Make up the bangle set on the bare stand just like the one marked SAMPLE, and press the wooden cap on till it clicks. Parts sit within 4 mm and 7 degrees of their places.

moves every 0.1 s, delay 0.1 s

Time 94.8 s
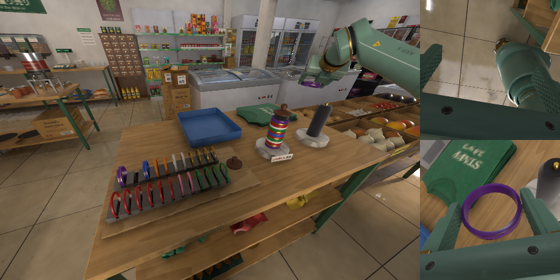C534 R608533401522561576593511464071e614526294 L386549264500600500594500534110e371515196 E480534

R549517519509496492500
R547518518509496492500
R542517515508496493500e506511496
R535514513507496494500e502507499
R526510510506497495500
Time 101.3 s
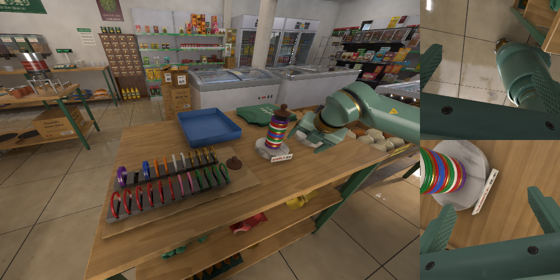C534 R580573352506589545574526438088e626541280 L386550265500600500594500534110e371515197 E480534

R450493487487506513500e482489529
R449494492487507513500
R448495496488507512500
R446497502488506512500
R446497506488506513500
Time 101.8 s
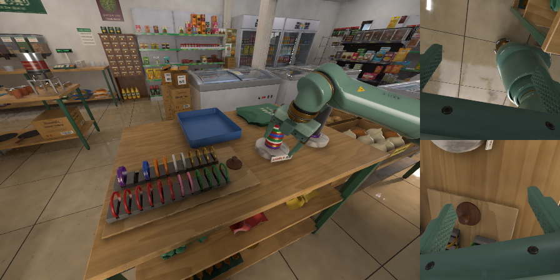C534 R553570347490596524559526424088e614537296 L386549265500600500594500534110e371515196 E480534

R446498511489506512500
R447499514489506512500
R447500515489506512500
R448500515490506511500
R448500515491506511500
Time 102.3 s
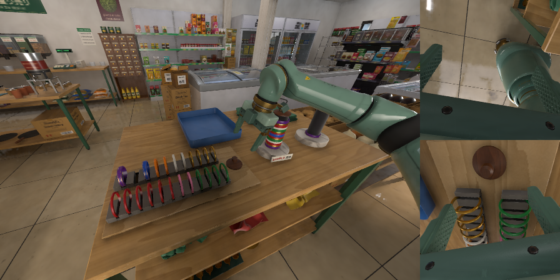C534 R525570354471595506545519413088e594538311 L386549265500600500594500534110e371515196 E480534

R449503515491506511500
R460513514492505509500
R473521511495503507500
R486521507
R495516504500501502500
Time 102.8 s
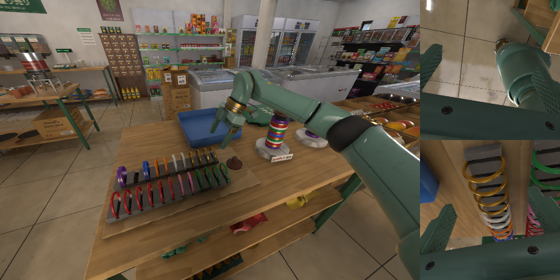C534 R505576361457590496536512407088e580545317 L386550265500600500594500534110e371515196 E480534

R499508501
hold
hold
R500504500
R500510500
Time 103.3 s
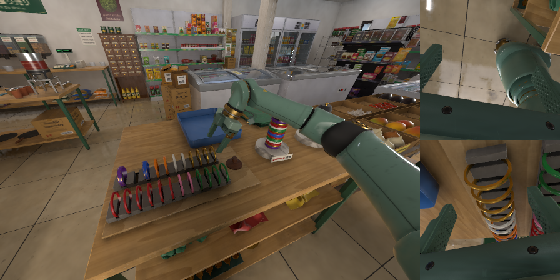C534 R504579362456590496535513407088e580546317 L386549265500600500594500534110e371515196 E480534

R501518501
R501523502
R500525502
R499524502
R500519502
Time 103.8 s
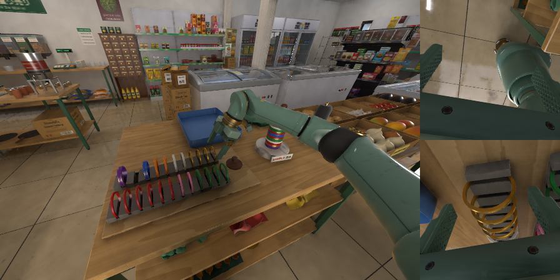C534 R504591363456590496535513407088e580552317 L386549265500600500594500534110e371515196 E480534

R500512501
R500506500
hold
hold
R500499500500500500476
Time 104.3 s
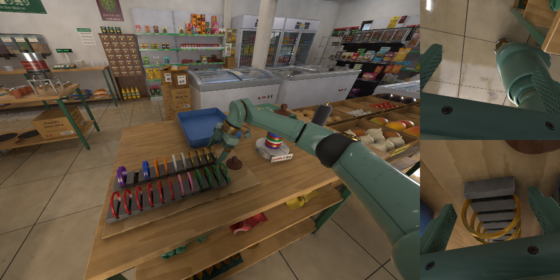C534 R504596363456590496535513407088e580554317 L386549265500600500594500534110e371515196 E480534

hold
hold
hold
R501498499
R501493499
R500485499500500500490
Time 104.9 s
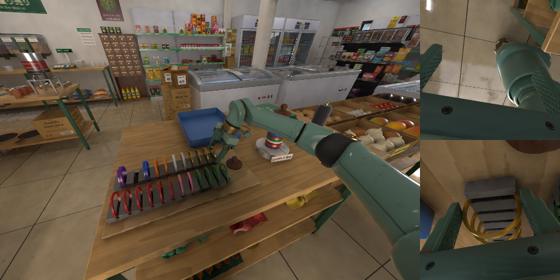C534 R504595363456590496535513407071e580553317 L386549265500600500594500534110e371515196 E480534

R501474498
R503464496501500499500
R509456495502499498500
R516453494503498497500
R529457495506496494500
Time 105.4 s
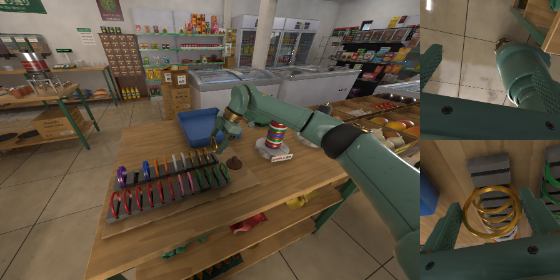C534 R506578362458591498536514408071e582543317 L386549265500600500594500534110e371515196 E480534

R539463497508495491500
R546467499509494489500
R547469500510494488500
R548469500511494488500
R548469501511494488500
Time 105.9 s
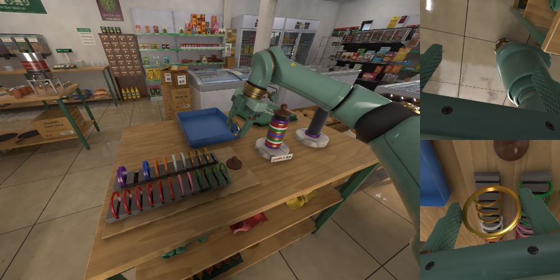C534 R530557361475596512549523416071e594530310 L386550265500600500594500534110e371515196 E480534

R549471502511494488500
R551472504511493488500
R552475507511493487500
R552477509512494487500
R552480511512494487500
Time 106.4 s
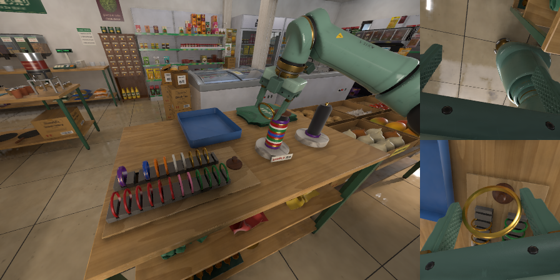C534 R554545363492596528563527427071e605522301 L386549265500600500594500534110e371515196 E480534

R551483512512493487500
R551486515512493487500
R550489518512493487500
R549492520513493487500
R549495522513494487500
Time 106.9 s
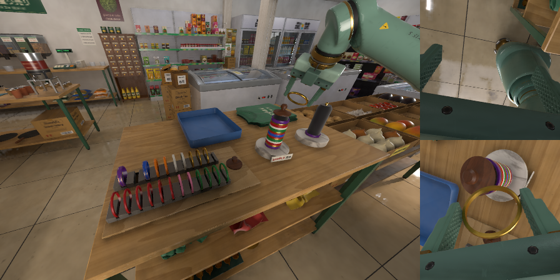C534 R581537371508587548577525441071e614524293 L386549265500600500594500534110e371515196 E480534

R549499524512494487500
R548503526512493487500
R547506528513493487500e512513488
R547508530513493487500
R545511531513493488500
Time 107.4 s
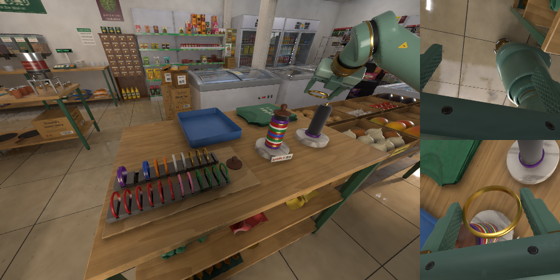C534 R606538384519572567588517456071e621531287 L386549265500600500594500534110e371515196 E480534

R544514532512493488500
R541515532512494488500
R539516532512494489500
R535515529511494490500
R530513524509495492500
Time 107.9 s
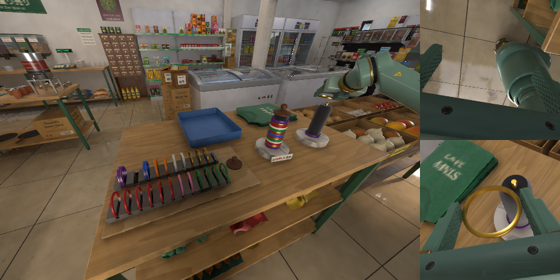C534 R628546401523552582595506470071e622536287 L386549265500600500594500534110e371515196 E480534

R522509517507497494500
R515506511505498495500
R507503505
hold
hold
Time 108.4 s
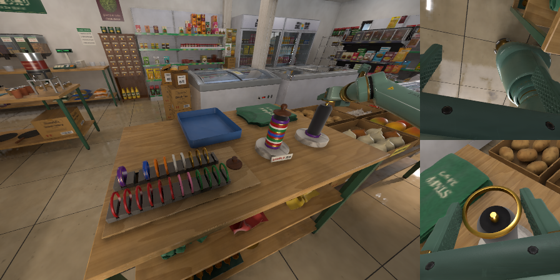C534 R637550408523542588597500474071e620538289 L386549265500600500594500534110e371515196 E480534

R501505500
R501511500
R500518500
R500523500
R500528499499500501500
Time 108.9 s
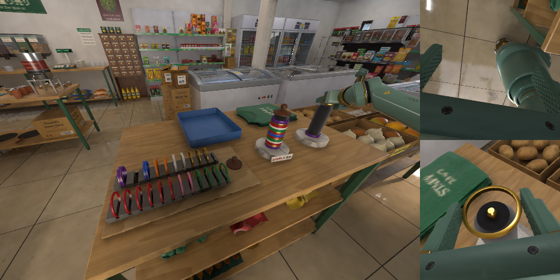C534 R637556408524542587597500474071e621540289 L386549265500600500594500534110e371515196 E480534

R500531499
R500535499e500504501
R500538499500499500500
R500539499
R500539499
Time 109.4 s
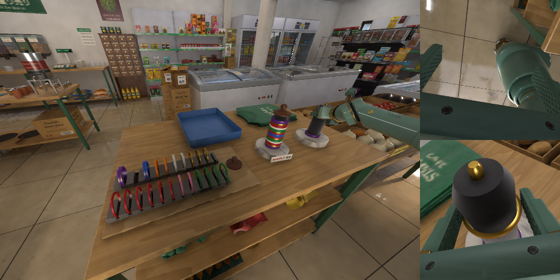C534 R637574409523543587597500475071e620544289 L386550265500600500594500534110e371515197 E480534

R500536499
R499532499
R499524499
R500515499500500500517
R500507499
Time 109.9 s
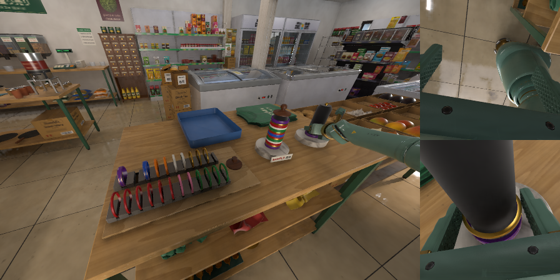C534 R637591408523543587597500475071e619548291 L386550265500600500594500534110e371515196 E480534

hold
hold
hold
hold
R499496494
R497492488499501501500
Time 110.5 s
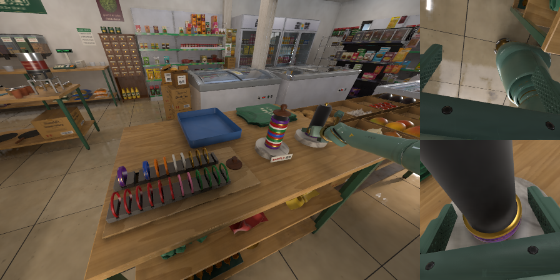C534 R637592408523543587597500475088e619548291 L386550265500600500594500534110e371515196 E480534

R494486478498502502500
R489483469496502504500
R482482463495503505500
R474483459493504507500
R467486459492504508500
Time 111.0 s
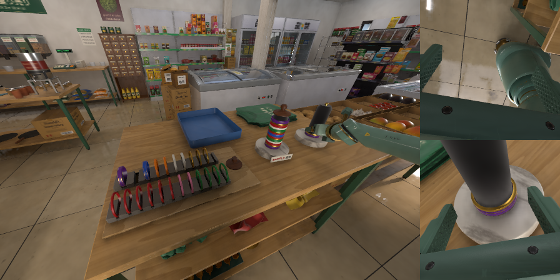C534 R630584393524549584595504470088e628544276 L386550265500600500594500534110e371515197 E480534

R462490461491504509500
R459492463490505510500
R459492464489505510500
R458492464489505510500
R457492464490506510500
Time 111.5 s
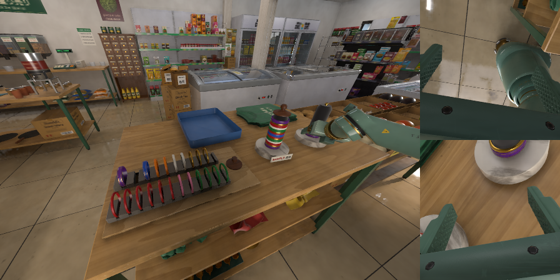C534 R609579373521566572591515460088e631543270 L386550265500600500594500534110e371515197 E480534

R457492464490506510500
R455493464489505510500
R455494466489505510500
R453494467489506510500
R452493468489506511500
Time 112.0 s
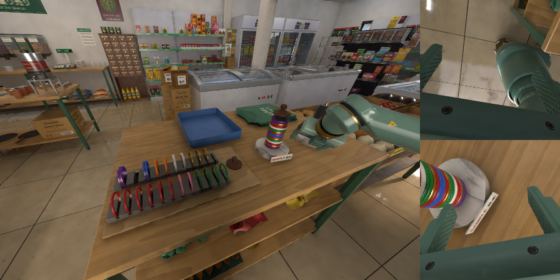C534 R586575354514581557582522448088e629542275 L386550265500600500594500534110e371515197 E480534

R451494470489505511500
R450495471489505510500e484491527 Le500501500
R448495472489506510500e481488530
R448494474490506510500e478488530
R447496475489505510500
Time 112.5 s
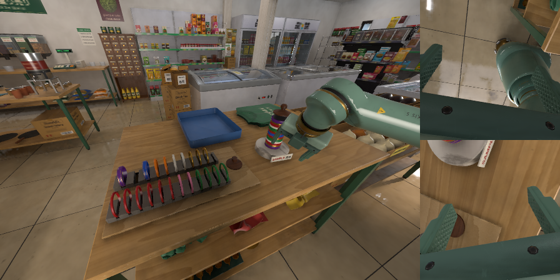C534 R560572339503591541571527435088e620537289 L386549265500600500594500534110e371515196 E480534

R447496477489505511500
R445497479489505511500
R444498482489505511500
R443498484489506511500
R442499486490506511500
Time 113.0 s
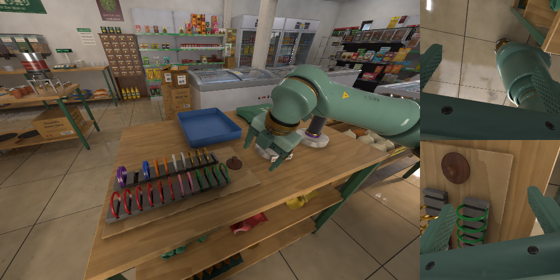C534 R531570329489596524559526424088e603536306 L386549265500600500594500534110e371515196 E480534

R442500488490505510500
R442500488490505510500e459506522
R442499489490505511500
R441499489490505511500
R442500490490505511500
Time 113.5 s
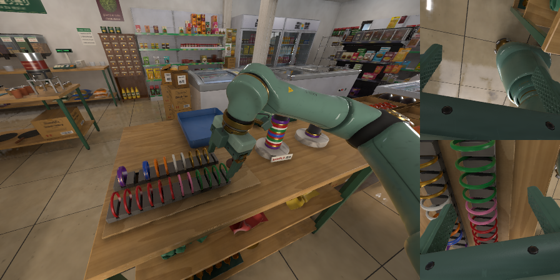C534 R498570322472596507546520413088e581540317 L386550265500600500594500534110e371515197 E480534

R442500491491506511500
R445502491491505510500
R455512493493504509500
R468521497495503507500
R482522499497502504500
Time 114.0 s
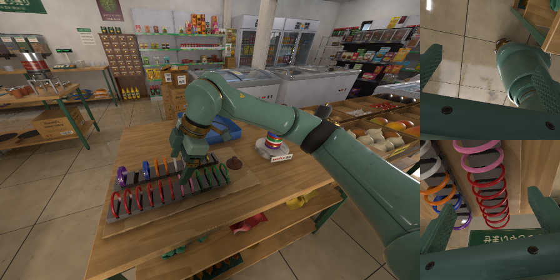C534 R474574319459591497536514408088e564550320 L386550265500600500594500534110e371515197 E480534

R492517500
R498509500
R500502500
R500500500
hold
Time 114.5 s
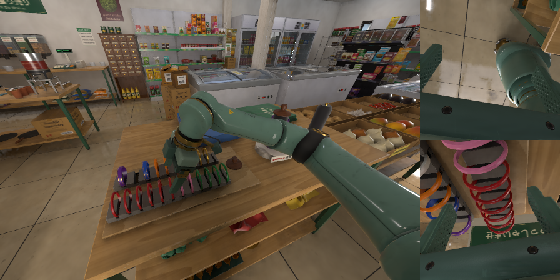C534 R471579320456590496535513407088e563553320 L386550265500600500594500534110e371515196 E480534

R500501500
R500504500
R499510501
R499517502
R498523502
R498526503
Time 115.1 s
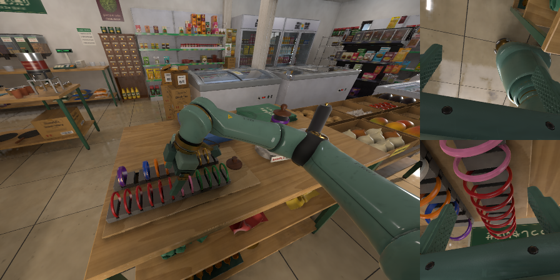C534 R470585321456590496535513407088e563557319 L386550265500600500594500534110e371515196 E480534

R499525502
R500519502
R500513501
R500506500
hold
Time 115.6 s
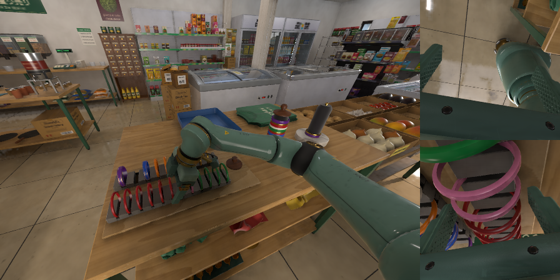C534 R470596322457590496535513407088e563562318 L386550265500600500594500534110e371515196 E480534

hold
R500499500500500500476
hold
hold
hold
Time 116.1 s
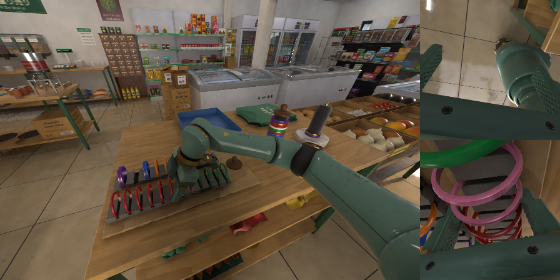C534 R469596322457590496535513407071e563562318 L386550265500600500594500534110e371515196 E480534

R500496499
R500490499
R501481499500500500490
R502470497
R506461497501500499500
R514455498502499498500
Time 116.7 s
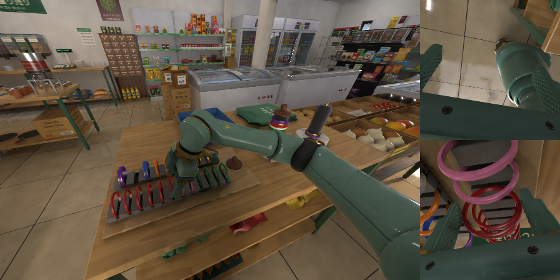C534 R470586321457590497535513407071e563555320 L386550265500600500594500534110e371515196 E480534

R526460504504497496500
R538470512506496493500
R546478518508495491500
R550483520509495490500
R550485520509495490500
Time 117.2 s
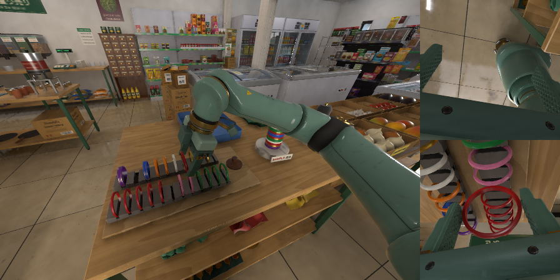C534 R488569326466594504542519411071e575540319 L386550265500600500594500534110e371515196 E480534

R551485521509495490500
R551484522509495490500
R551484522509495490500
R550484521509495490500
R550484521510495490500
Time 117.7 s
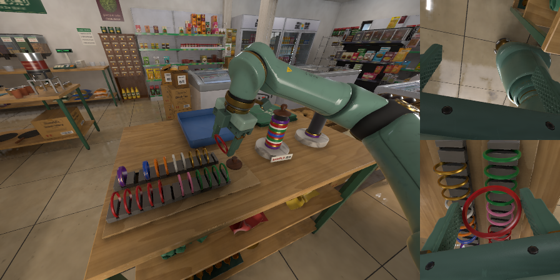C534 R515561337481597517554525420071e592530311 L386550265500600500594500534110e371515196 E480534

R550484522510495490500
R551483522509495489500
R551484521509495489500
R551484521509495490500
R551484522510495490500
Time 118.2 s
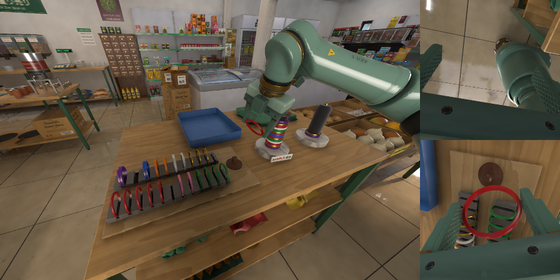C534 R541552348496595532566527430071e605525302 L386550265500600500594500534110e371515196 E480534

R551484523510495490500
R551486524510495489500
R551488525510495489500
R550490526510495490500
R551491527510495490500
